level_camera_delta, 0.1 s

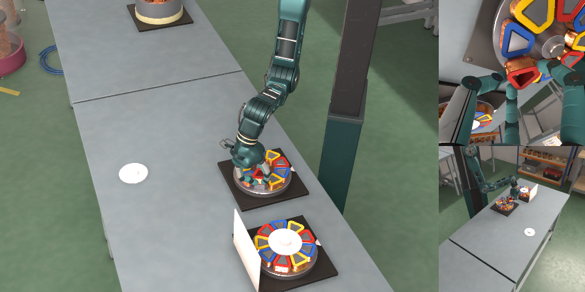R 125 1213 1241, 34 94 3, 88 -33 35, 36, tips 0 -14 153, 43 25 154, -12 7 154. Base. Camera 1296, 0 66 75, 100 0 0

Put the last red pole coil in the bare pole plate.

R500505500500500500485t500503499i484490498m505497498 B500500500
